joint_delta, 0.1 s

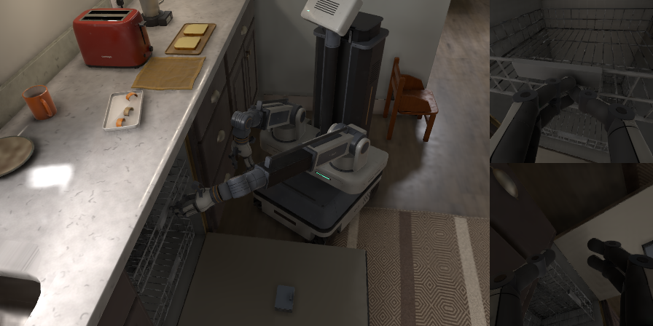R joints -11 118 15 -3 -113 -83, 448 -106 527, 11 -3 -99, -5 100 -3, 39, tips 0 -28 145, 12 27 146, -12 27 146. L joints -5 105 224 49 -51 35, 831 -51 655, 68 -65 -33, -71 -70 -8, 0, tips 0 6 144, 12 -3 146, -12 -3 146. Torso joints 53. Camera 1281 789 1682, -51 -53 -68, -67 74 -7

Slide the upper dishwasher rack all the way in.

R500500500500500500501t500500500i500501500m500501500 L474496519483521516501t500500500i500501500m500501500
